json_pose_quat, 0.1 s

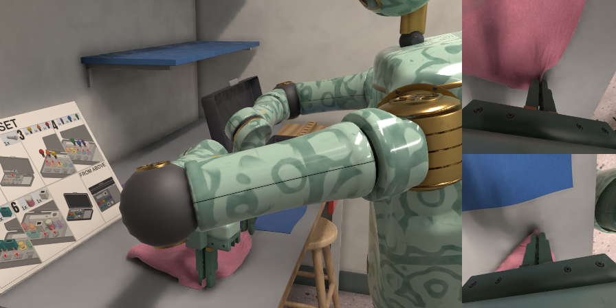R 408 -66 36, 1 -1 -100, -100 0 -1, 3. L 429 120 14, 0 1 -100, -99 14 0, 4. Base. Camera 135 863 469, 30 -91 -27, -95 -31 -1
{"right": {"position": [0.408, -0.066, 0.036], "rotation": [0.000, 0.706, -0.708, 0.004], "gripper": 0.003}, "left": {"position": [0.429, 0.120, 0.014], "rotation": [0.002, -0.655, 0.755, 0.004], "gripper": 0.004}, "base": [0.000, 0.000, 0.000]}

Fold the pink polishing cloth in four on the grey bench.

{"right": {"position": [0.408, -0.066, 0.035], "gripper": 0.006}, "left": {"position": [0.434, 0.119, 0.013], "gripper": 0.002}}
